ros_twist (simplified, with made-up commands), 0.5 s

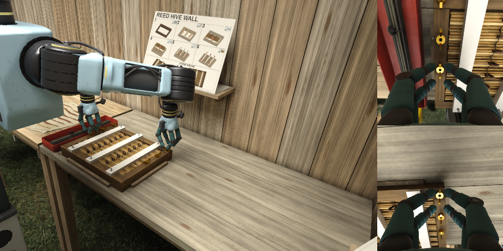R 510 -176 81, 0 0 -100, -3 -100 0, 15, tips 19 -15 131, 19 15 131, -19 15 131, -19 -15 131. L 375 177 82, -1 0 -100, 3 -100 0, 15, tips 19 15 131, 19 -16 131, -19 -16 131, -19 15 131. Base. Camera -219 -768 633, 74 50 -44, 59 -81 7

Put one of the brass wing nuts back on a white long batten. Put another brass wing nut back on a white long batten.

right_twist: {linear: {x: 0.001, y: 0.000, z: -0.022}, angular: {x: 0.00, y: 0.00, z: -0.02}}
right_gripper: {position: 0.015}
right_thumb: {thumb_x: 0.000, thumb_y: 0.000, thumb_z: 0.000}
right_index: {index_x: 0.000, index_y: 0.000, index_z: 0.000}
right_middle: {middle_x: 0.000, middle_y: 0.000, middle_z: 0.000}
right_ring: {ring_x: 0.000, ring_y: 0.000, ring_z: 0.000}
left_twist: {linear: {x: 0.001, y: 0.000, z: -0.022}, angular: {x: 0.00, y: 0.00, z: 0.02}}
left_gripper: {position: 0.016}
left_thumb: {thumb_x: 0.000, thumb_y: 0.000, thumb_z: 0.000}
left_index: {index_x: 0.000, index_y: 0.000, index_z: 0.000}
left_middle: {middle_x: 0.000, middle_y: 0.000, middle_z: 0.000}
left_ring: {ring_x: 0.000, ring_y: 0.000, ring_z: 0.000}
cmd_vel: {linear: {x: 0.000, y: 0.000}, angular: {z: 0.000}}
